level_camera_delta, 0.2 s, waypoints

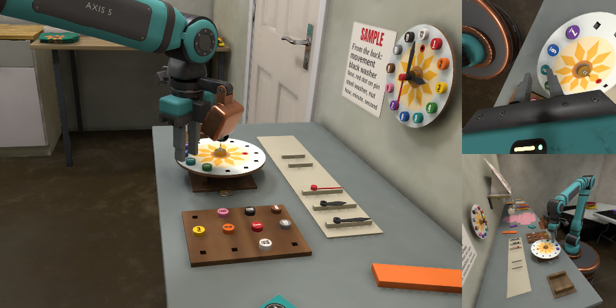R -74 332 748, -1 100 1, 55 0 83, 30. Base. Camera 414, 2 41 91, 100 -5 0

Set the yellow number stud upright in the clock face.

R516508427500500500500 B500500500
